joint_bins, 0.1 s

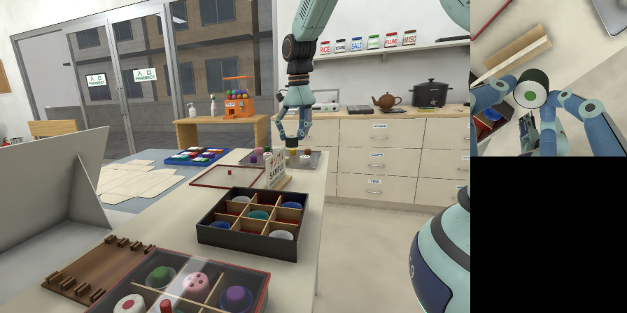R joints 49 24 104 7 47 106, 311 -362 164, -1 0 -100, -93 -36 1, 24, tips 0 -48 147, 6 2 147, -5 2 147. Torso joints 290. Base. Camera 206 392 320, 38 -88 -27, -92 -38 -7

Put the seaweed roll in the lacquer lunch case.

119 121 138 127 124 131 36 128 128 128 128 128 128 128 128 128 128 128 128 128
